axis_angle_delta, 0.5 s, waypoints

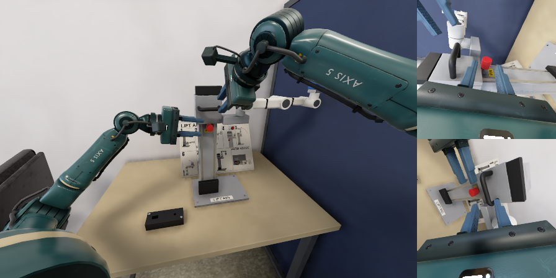R 500 200 424, 53 62 -58, 50 32 80, 32. L 496 281 339, 73 -66 -17, -11 14 -98, 36. Base. Head 28 22. Camera 112 43 482, 82 43 -38, 46 -89 0

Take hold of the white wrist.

right position: 2.0 -8.6 -0.1; rotation: 0.87 0.31 -0.39 20.2; gripper: 5.8
left position: -3.7 2.6 0.7; rotation: 0.40 0.56 -0.73 0.1
base: 0.0 0.0 0.0
head: -0.1 0.0
